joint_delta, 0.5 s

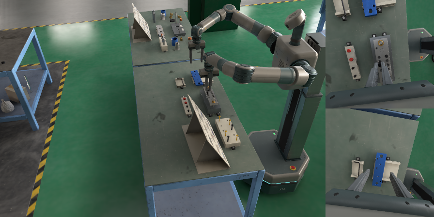R joints 117 49 -119 93 -73 81 -55, 635 -361 163, 0 0 -100, -100 -6 0, 76. L joints 105 13 -104 90 -76 79 -13, 610 -10 131, 0 0 -100, -100 -4 0, 12. Torso joints 681. Base. Camera 1010 1671 1360, -3 -78 -63, -100 8 -5

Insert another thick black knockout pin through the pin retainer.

L483497476505483471506488 B500500500
